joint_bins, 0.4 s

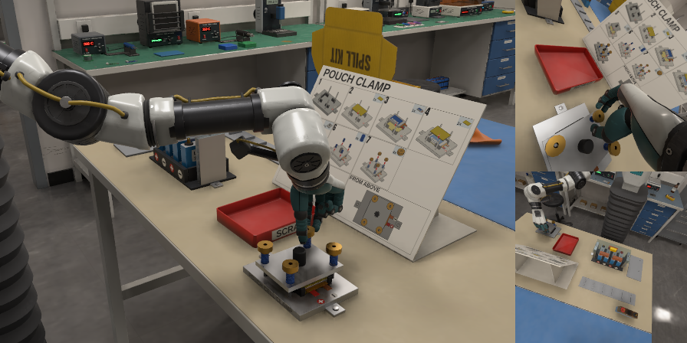R joints 44 36 43 58 -75 -64, 543 -499 73, 0 0 -100, 82 58 0, 32, tips 15 22 124, 23 70 126, 6 69 126, -10 40 66, -22 39 59. Torso joints 415. Base. Camera 48 -1098 514, 50 77 -40, 83 -55 -1

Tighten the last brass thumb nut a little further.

128 128 128 128 128 128 47 128 131 128 128 122 128 128 122 128 128 128 128 128 128 128 128 128 128 128
